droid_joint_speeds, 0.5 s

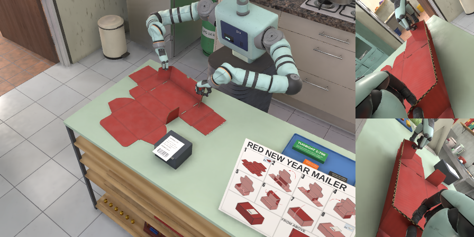R joints 65 61 -34 112 108 -83 20, 523 -133 71, 1 3 -100, 47 88 3, 0, tips 15 30 89, 17 43 91, 5 38 53. L joints 76 71 -52 111 112 -67 10, 527 143 69, 1 -2 -100, -44 90 -3, 0, tips 15 -30 90, 16 -42 91, 5 -38 53. Torso joints 142. Base. Camera 1414 921 1102, -48 -51 -71, -73 68 1

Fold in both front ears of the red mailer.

[0.18, -0.24, -0.05, -0.35, 0.48, -0.33, -0.66, 1.00, 0.000, 0.000, 0.000, -0.001, -0.003, 0.001, 0.000, 0.000, 0.000, 0.12, -0.29, 0.01, -0.35, 0.51, -0.41, -0.67, 0.99, 0.000, 0.000, 0.000, 0.000, 0.000, 0.000, 0.000, 0.000, 0.000, -0.002, 0.000, 0.000, 0.000]
